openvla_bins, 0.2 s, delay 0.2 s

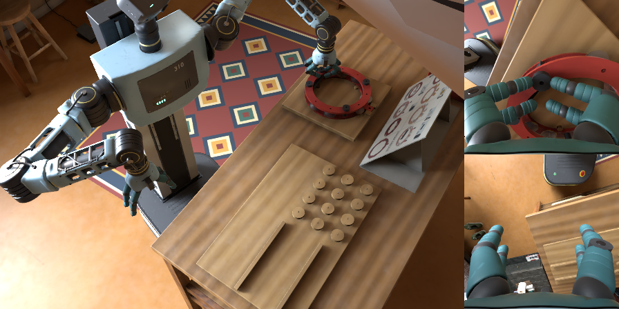R -228 110 1217, 7 58 81, 78 -54 32, 112, tips 19 -66 131, 19 66 131, -19 66 131, -19 -66 131. L 339 -298 1658, 6 58 81, 100 1 -8, 21, tips 19 18 108, 19 -19 109, -19 -14 107, -19 14 107. Base. Camera 1248, -7 -58 -81

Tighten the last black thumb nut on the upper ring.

128 128 128 128 128 128 255 128 128 128 128 128 128 128 128 128 128 128 128 128 128 128 128 128 129 14 128 128 128 128 127 128 128 128 128 128 128 128 128 128 128
